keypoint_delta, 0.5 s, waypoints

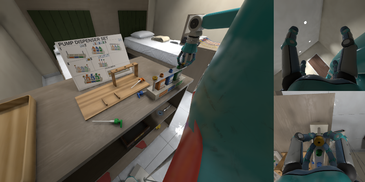R 307 260 564, 0 100 -1, -13 -1 -99, 31, tips 0 -22 123, 23 0 123, 0 22 123, -22 0 123. L -185 -282 -72, 81 -57 -12, -3 17 -98, 126, tips 0 73 123, 73 0 123, 0 -73 123, -73 0 123. Base. Head -52 41. Camera 1178, 0 66 75, 100 0 0

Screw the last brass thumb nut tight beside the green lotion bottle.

R500500500486499476515499525t500516492i477500489m500477490r524500488 L500500500 B500500500 E501500
